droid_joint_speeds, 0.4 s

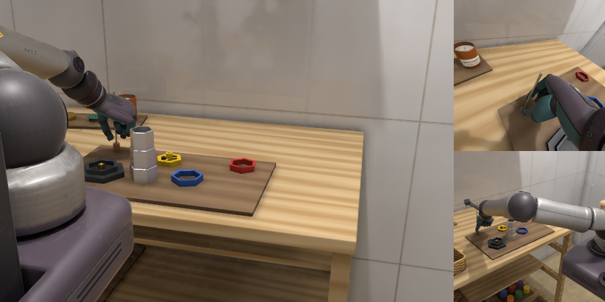R joints -57 75 -61 80 47 25 65, 698 168 53, 32 22 -92, 57 -82 0, 6, tips 15 32 124, 16 62 126, 6 44 74, -10 40 66, -22 39 59. Torso joints 697. Camera -423 -339 469, 91 20 -35, 21 -98 1

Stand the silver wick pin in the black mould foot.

[0.00, 0.00, 0.00, 0.00, 0.00, 0.00, 0.00, 1.00, 0.000, 0.016, 0.000, 0.001, -0.020, -0.001, 0.000, 0.000, 0.000, 0.000, 0.000, 0.000, 0.000, 0.000, 0.000, 0.000]
